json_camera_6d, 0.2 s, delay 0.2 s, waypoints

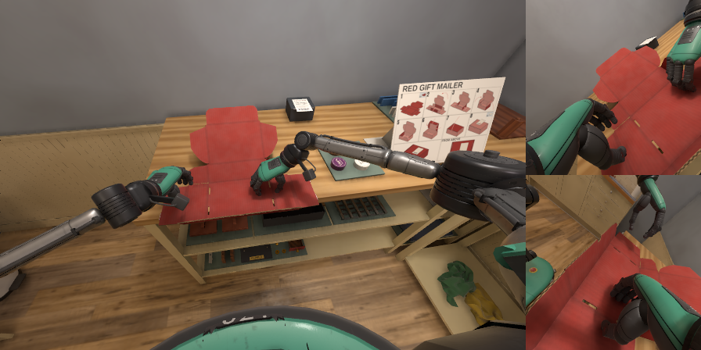R 21 55 661, -1 66 75, -99 8 -8, 45, tips 15 19 123, 21 80 125, 4 79 125, -12 83 122, -27 85 109. L -225 47 563, 7 44 90, -5 90 -43, 43, tips 16 -17 124, 21 -75 125, 4 -76 125, -12 -75 122, -28 -78 110. Base. Head -9 47. Camera 546, 0 -67 -75
{"right": {"position": [0.021, 0.055, 0.661], "rotation": [0.119, 0.749, -0.651, -0.993, 0.085, -0.084], "gripper": 0.045, "thumb": [0.015, 0.019, 0.123], "index": [0.021, 0.080, 0.125], "middle": [0.004, 0.079, 0.125], "ring": [-0.012, 0.083, 0.122], "little": [-0.027, 0.085, 0.109]}, "left": {"position": [-0.225, 0.047, 0.563], "rotation": [0.996, 0.015, -0.088, -0.052, 0.900, -0.434], "gripper": 0.043, "thumb": [0.016, -0.017, 0.124], "index": [0.021, -0.075, 0.125], "middle": [0.004, -0.076, 0.125], "ring": [-0.012, -0.075, 0.122], "little": [-0.028, -0.078, 0.110]}, "base": [0.000, 0.000, 0.000], "head": [-0.151, 0.821]}

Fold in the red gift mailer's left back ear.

{"right": {"position": [0.026, 0.065, 0.671], "rotation": [0.117, 0.747, -0.654, -0.993, 0.098, -0.065], "gripper": 0.053, "thumb": [0.015, 0.013, 0.124], "index": [0.021, 0.082, 0.125], "middle": [0.004, 0.081, 0.126], "ring": [-0.012, 0.083, 0.122], "little": [-0.028, 0.085, 0.109]}, "left": {"position": [-0.269, 0.033, 0.591], "rotation": [0.994, -0.030, -0.101, -0.026, 0.855, -0.517], "gripper": 0.038, "thumb": [0.016, -0.021, 0.124], "index": [0.021, -0.073, 0.125], "middle": [0.004, -0.075, 0.125], "ring": [-0.012, -0.075, 0.122], "little": [-0.028, -0.076, 0.110]}, "base": [0.001, 0.000, 0.000], "head": [-0.151, 0.820]}
